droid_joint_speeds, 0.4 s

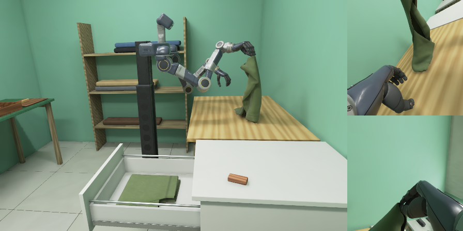R joints -1 65 -27 84 -44 -87 40, 662 -206 652, 60 -47 -64, 51 -39 77, 0, tips 14 38 125, 21 52 126, 3 51 126, -12 47 122, -28 49 109. L joints 33 32 -24 106 43 -93 -24, 513 192 383, 14 -10 -98, -81 57 -17, 52, tips 15 -14 124, 21 -80 125, 4 -80 125, -12 -81 122, -28 -83 109. Torso joints 586. Base. Camera 350 -1801 747, -13 94 -30, 99 12 -4

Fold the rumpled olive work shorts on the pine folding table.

[0.00, 0.00, 0.00, 0.00, 0.00, 0.00, 0.00, 1.00, 0.000, 0.000, 0.000, 0.000, 0.000, 0.000, 0.000, 0.000, 0.000, 0.000, 0.000, 0.000, 0.000, 0.000, 0.000, -0.11, 0.01, -0.07, -0.08, -0.11, 0.08, 0.06, 0.46, 0.000, 0.000, 0.000, 0.000, 0.000, 0.000, 0.000, 0.000, 0.000, 0.000, 0.000, 0.000, 0.000, 0.000, 0.000, 0.000, 0.000, 0.000, 0.000]
